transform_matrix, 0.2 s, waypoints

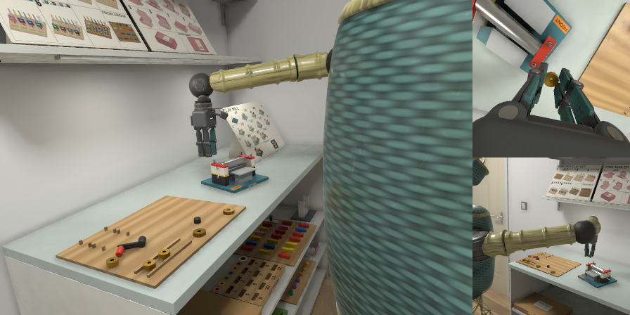R 842 -138 150, 0 1 -100, -46 89 1, 24. Base. Camera -102 480 395, 76 -60 -24, -63 -77 -7
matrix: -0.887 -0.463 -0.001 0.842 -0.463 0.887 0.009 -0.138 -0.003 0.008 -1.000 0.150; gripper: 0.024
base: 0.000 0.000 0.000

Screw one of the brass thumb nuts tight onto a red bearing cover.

matrix: -0.874 -0.486 0.006 0.856 -0.486 0.874 0.005 -0.168 -0.008 0.002 -1.000 0.148; gripper: 0.000
